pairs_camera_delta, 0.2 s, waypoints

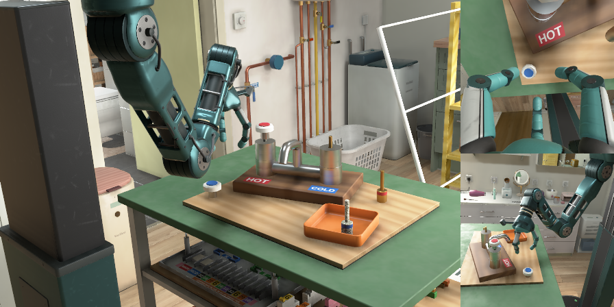R -13 -31 1534, 7 94 32, 15 31 -94, 70, tips 0 -43 152, 37 22 152, -37 22 152. Base. Camera 631, -6 -94 -32

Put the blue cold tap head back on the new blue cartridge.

position x=-30 y=+36 z=+14 rotation rx=-0.2 ry=-3.3 rz=-1.1 grip=+1 thumb thumb_x=+0 thumb_y=+0 thumb_z=+0 index index_x=+0 index_y=+1 index_z=+0 middle middle_x=+0 middle_y=+1 middle_z=+0 | base forward=+0 left=+0 turn_left=+0.0
